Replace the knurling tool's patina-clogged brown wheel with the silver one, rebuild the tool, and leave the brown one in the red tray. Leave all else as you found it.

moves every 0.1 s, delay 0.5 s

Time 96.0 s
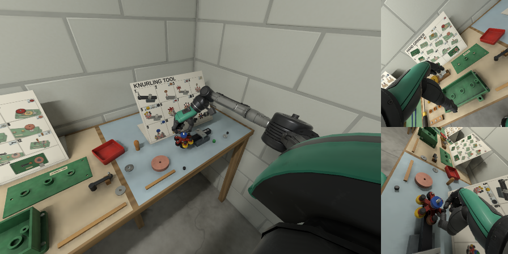C537 R494610383492600498404492473003t518532607i518557608m506543574r490540566l478539560e568559327 L387565267500600499561499421096t515512623i521394624m504394625r487393622l472396602e392561176 E462534

R500502500t500503499m500500497l500501498
R500503500m500500497r500501498l500501498
R500503500m500501498
hold
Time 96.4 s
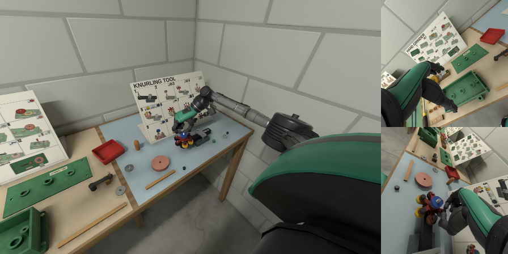C537 R494610383492600498404492473001t518533606i518557608m507543571r490540563l479539557e568559327 L387565267500600499561499421096t515512623i521394624m504394625r487393622l472396602e392561176 E462534

hold
Rt500504498i501495498
Rt501509496i502491495
R500502500t502515492i503486491m500500499r499501498l500500499
Rt502516492i503485491m500501498l500501498
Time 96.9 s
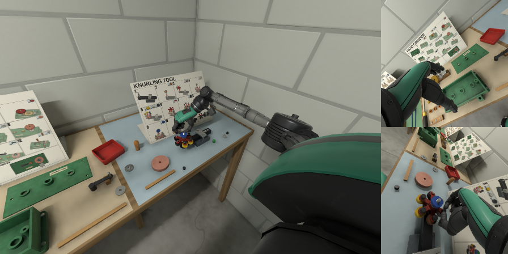C537 R494610383492600498404492473001t518534606i518557608m507543567r490541560l479541554e568559327 L387565267500600499561500421096t515512623i521394624m504394625r487393622l472396602e391561177 E462534

R500500500t502516491m500500497r500501498
R500498500m500501497r500501498l500501498
R500496500
R500493500
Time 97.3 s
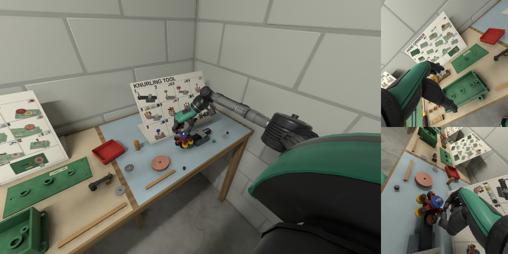C537 R494610383492600498404492473001t518534606i519557607m507544567r490541560l479541554e568559327 L387565267500600499561499421096t515512623i521394624m504394625r487393622l472396602e392561177 E462534

R500489500
R500486501
R500483501t502518490i504484490r500501499
R500486499
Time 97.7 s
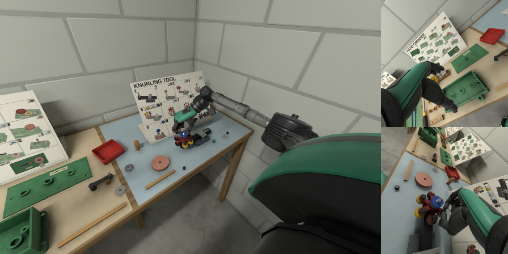C537 R494610383492600498404492473002t518534607i519556608m507545563r490542557l478542551e568559327 L387565267500600499561499421096t515512623i521394624m504394625r487393622l472396602e392561176 E462534

R500491499
hold
hold
R489500494500502500500t502516491i504485490
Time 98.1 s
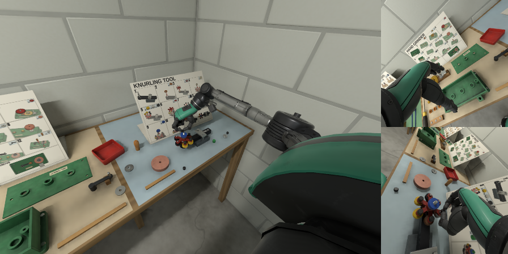C537 R494605383492600498404492473001t518534607i518556608m507545563r490543556l478542551e569558327 L387565267500600499561499421096t515512623i521394624m504394625r487393622l472396602e391561176 E462534

R475500488500504500500t502513493i503488492e499499500
R462501481500506499500t501511494i502489493
R456500478500508499500t501510495i502491494
R452501475500508500500t501509496i502492495
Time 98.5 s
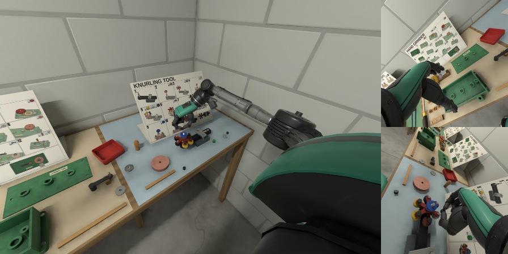C537 R494603383492600498404492473001t518534607i518556609m507545563r490543556l478542551e569557328 L387565267500600499561499421096t515512623i521394624m504394625r487393622l472396602e392561176 E462534

R451501475501508501500t501508496
R452500476501508501500t501507496i502493496
R452500476500509500500i501493496
R452501476500509500500e477503504
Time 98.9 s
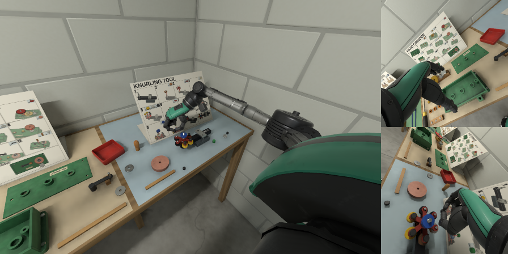C537 R481603377493600498402493480001t518534607i518556609m507545563r490543556l478542551e567558328 L387565267500600499561499421096t515512623i521394624m504394625r487393622l472396602e392561176 E462534

R452502476500508500500i500494496
R455508477501508500500t501506497
R459518479501508501500
R473533486
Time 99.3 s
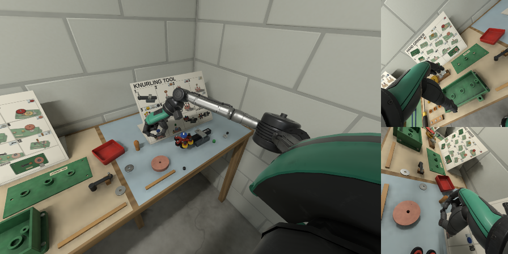C537 R461604367493600499401493492001t518534607i519556609m507545563r490543556l478542551e560561329 L387565267500600499561499421096t515512623i521394624m504394625r487393622l472396602e391561176 E462534

R487545493500502500500
R497544498
R500534499
R501522501
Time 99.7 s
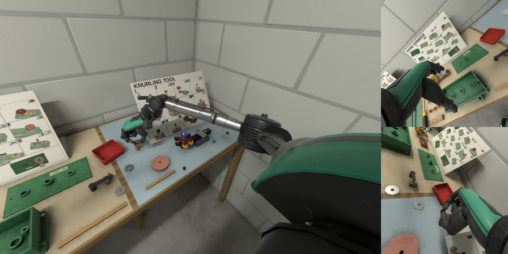C537 R442607357492600500400492504001t518534607i518556608m507545563r490543556l478542551e549563330 L387565267500600499561499421096t515512623i521394624m504394625r487393622l472396602e392561176 E462534

R501514500t500505498i501496498
R501507500t500502499i500499499
Rt500499500i500501500
R501502500t500498500i500501500
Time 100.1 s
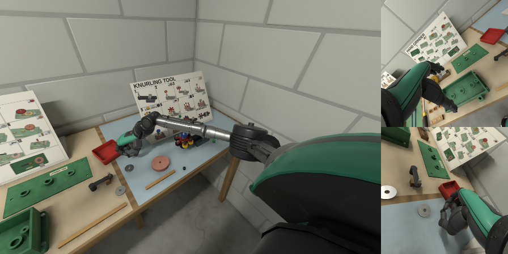C537 R439624355493600500400493505001t518534607i518556608m507545563r490543556l478542551e545570327 L387565267500600499561499421096t515512623i521394624m504394625r487393622l472396602e392561176 E462534

Rt501497500i500502500
Rt500497500i499503500
Rt500494500i499507500m500499502r500499501l500499501
Rt499493500i499509499m500499505r500499502
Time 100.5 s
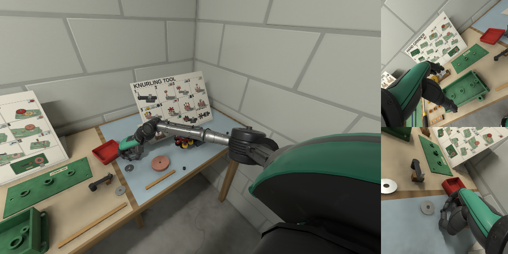C537 R439627355492600501400492505002t518534606i518557608m507545563r490543556l478542551e544571326 L387565267500600499561500421096t515512623i521394624m504394625r487393622l472396602e391561177 E462534

Rt499496500m500500506r500498506l501498505
Ri500503500m500500506r500499504l501499503
Rt500501500m500500505r500499507l501499506
Rm500499505r500499505
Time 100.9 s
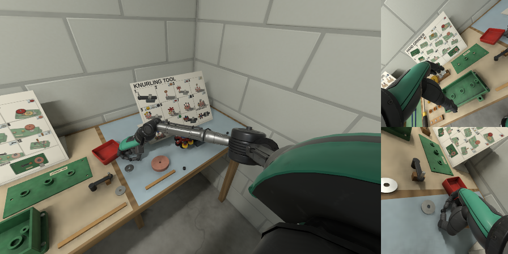C537 R439628355492600500400492505006t518531606i518560608m507545563r490543556l478542551e544571326 L387565267500600499561499421096t515512623i521394624m504394625r487393622l472396602e392561176 E462534

Rr500499503l500499504
Rr500500502
Rr500500501
R500498500
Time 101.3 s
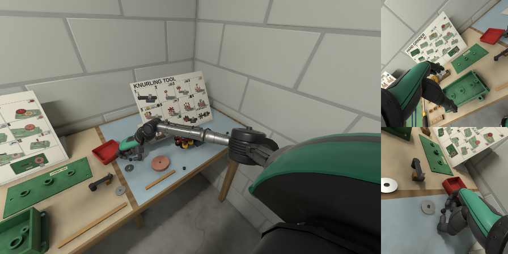C537 R439627355492600501400492505015t517526607i517567608m507544570r490541561l479540555e544571326 L387565267500600499561499421096t515512623i521394624m504394625r487393622l472396602e392561176 E462534

R500487500
R500473500e504488506
R500458500e505483509
R501451500e505481509
R506449502
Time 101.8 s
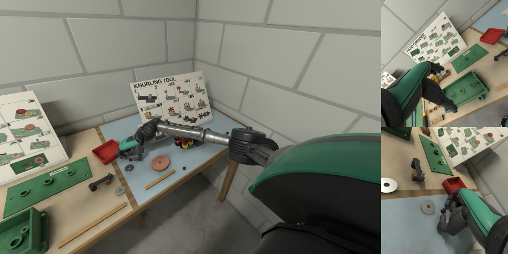C537 R439627355492600501400492505014t517527606i518567608m507544574r490540566l478539560e544571326 L387565267500600499561499421096t515512623i521394624m504394625r487393622l472396602e392561176 E462534

R513452505500502500500
R527467510500508500500
R539483515500514500500
R547495518499516500500
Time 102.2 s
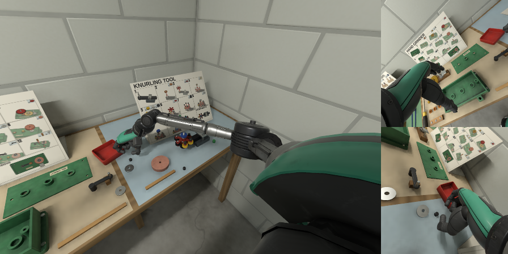C537 R439613355492600501400492505014t517527606i518567608m507544574r490540566l478539560e546565329 L387565267500600499561499421096t515512623i521394624m504394625r487393622l472396602e392561176 E462534

R549498520499516500500
R550500520499516500500
R549499519500516500500
R549500519500516499500
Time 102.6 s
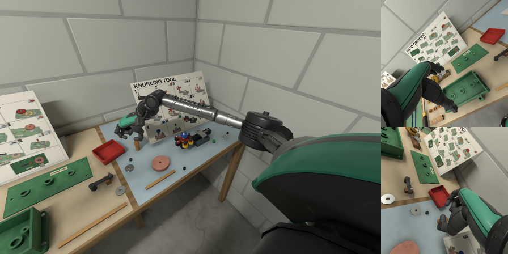C537 R449599359492600502402492516014t517527606i518567608m507544574r490540566l478539560e556560330 L387565267500600499561499421096t515512623i521394624m504394625r487393622l472396602e392561176 E462534

R549500519500516499500
R550500519500516499500
R550500519500516500500
R549501519500516500500
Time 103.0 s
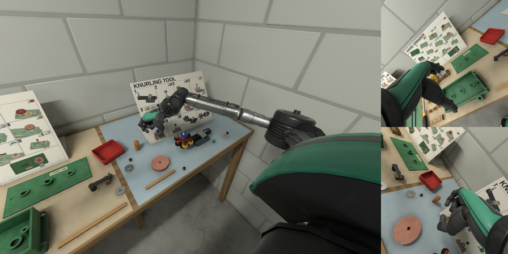C537 R466598366492600503407491535014t517527606i518567608m507544574r490540566l478539560e569557328 L387565267500600499561499421096t515512623i521394624m504394625r487393622l472396602e392561176 E462534

R545504518500515500500
R531512512500510499500
R516519506
R505515502
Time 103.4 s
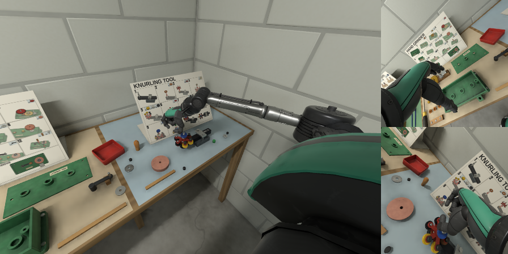C537 R487598374493600505417492555014t517527606i518567608m507544574r490540566l478539560e584550322 L387565267500600499561499421096t515512623i521394624m504394625r487393622l472396602e392561176 E462534

R502506501500500500500
R500500500
hold
hold
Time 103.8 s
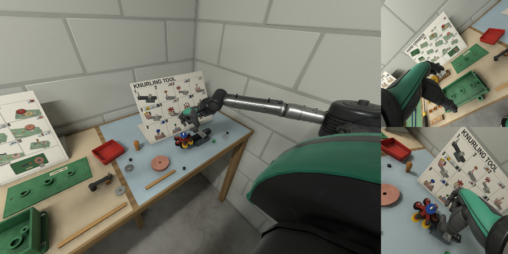C537 R502603381494600506428492569014t517527606i518567608m507544574r490540566l478539560e593543316 L387565267500600499561500421096t515512623i521394624m504394625r487393622l472396602e391561176 E462534

hold
hold
hold
hold
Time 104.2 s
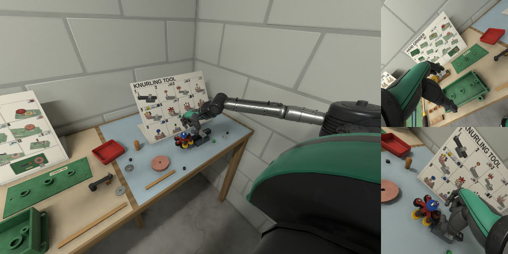C537 R503604381494600506428492569014t517527606i518567608m507544574r490540566l478539560e594543316 L387565267500600499561499421096t515512623i521394624m504394625r487393622l472396602e392561176 E462534

R499499500
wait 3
R501506499500503500500
R501513499500505500500t500503500i500497500
R501516499500504500500t500505500i500495500
R500514499i500495500
R500508500i501495500
Ri501495500
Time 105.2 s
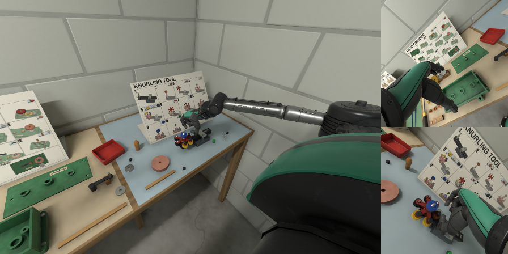C537 R503604381494600506428492569014t517527606i518567608m507544574r490540566l478539560e593543316 L387565267500600499561499421096t515512623i521394624m504394625r487393622l472396602e392561176 E462534

Rt500502500i501495500
Rt500503500i500495500
Rt500504500i500495500
Rt500500499i500498499
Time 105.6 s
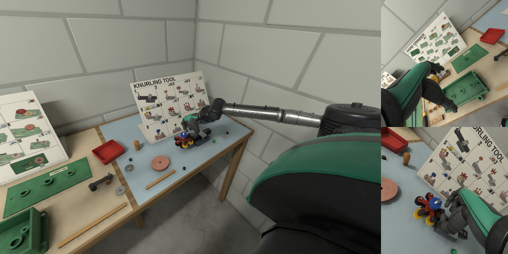C537 R503610381495600506432492572007t517531607i518562608m507544574r490540566l478539560e593545317 L387565267500600499561499421096t515512623i521394624m504394625r487393622l472396602e392561176 E462534

R500501500t501501498i501497497m500500497r500500497l501501498
R500502500
R501503500t501504498i501496498m500500497r500500497l501500497
Rt500503499m500500497r500500497l500500498
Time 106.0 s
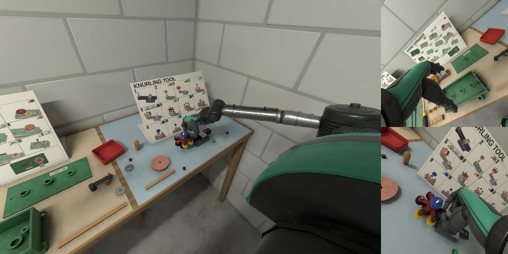C537 R503610381495600506432492572002t517533607i518557609m507544574r490540566l478539560e593545317 L387565267500600499561499421096t515512623i521394624m504394625r487393622l472396602e392561176 E462534

R500502499m500500497r500500497l500500498
Rm500500497l500500498
Rm500500497r500501498l500501498
hold
Rt500504499i501494498
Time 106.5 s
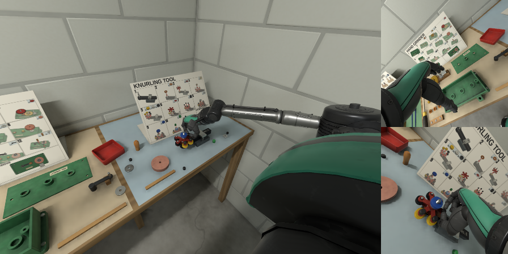C537 R503610381494600506432492572001t518534606i519557608m507544571r490540563l479539557e593545317 L387565267500600499561499421096t515512623i521394624m504394625r487393622l472396602e391561176 E462534

Rt501509496i502490495
Rt501514493i503485491r499501499l500500499
Rt501516492i502484490m500501498r499501498l500501498
hold
R500500500m500501498r500501498l500501498
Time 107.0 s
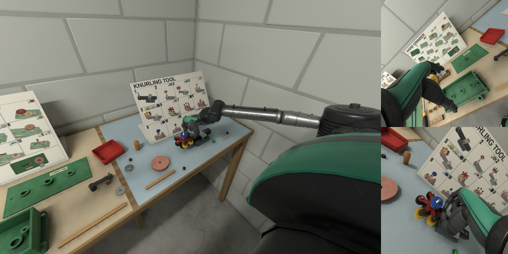C537 R503610381494600506432492573001t518534606i519557608m507544566r490541560l479541554e593545317 L387565267500600499561499421096t515512623i521394624m504394625r487393622l472396602e391561176 E462534

R500498500t502516491i503483489m500500498r500501498
R500496500
R500493500
R500489500
